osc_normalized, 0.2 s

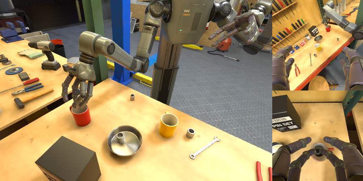R 561 -701 157, 39 -37 -84, -69 -72 0, 36, tips 22 -28 175, 22 28 176, -22 17 179, -22 -18 179. L 485 12 397, 35 -79 -51, -91 -15 -39, 151, tips 22 88 176, 22 -88 176, -22 -88 176, -22 88 176. Camera 1063 -523 578, -78 15 -60, 16 99 4

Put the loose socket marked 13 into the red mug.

[-0.032, -0.009, -0.053, 0.000, 0.000, 0.000, 0.52, 0.000, 0.000, 0.000, 0.000, 0.000, 0.000, 0.000, 0.000, 0.000, 0.000, 0.000, 0.000, 0.000, 0.000, 0.000, 0.000, 0.000, 0.000, -1.00, 0.000, 0.000, 0.000, 0.000, 0.000, 0.000, 0.000, 0.000, 0.000, 0.000, 0.000, 0.000]
